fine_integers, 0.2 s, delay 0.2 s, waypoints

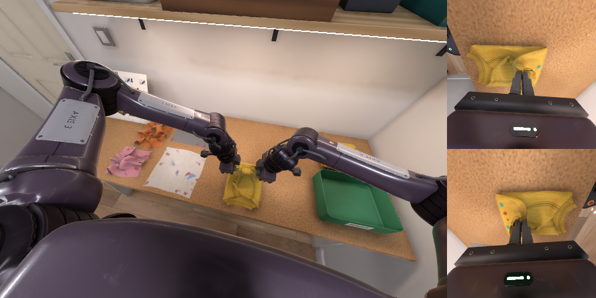R 457 -54 117, 17 22 -96, -98 -2 -18, 3. L 453 59 116, 17 -22 -96, 98 6 16, 3. Base. Camera 127 19 711, 57 15 -81, 26 -97 0
45667,-5431,11689,-20594,19793,434,272,45298,5940,11621,19845,20623,-555,310,0,0,0

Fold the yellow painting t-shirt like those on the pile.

45545,-5453,11550,-20582,19799,425,105,45119,5958,11492,19847,20620,-549,243,106,3,0
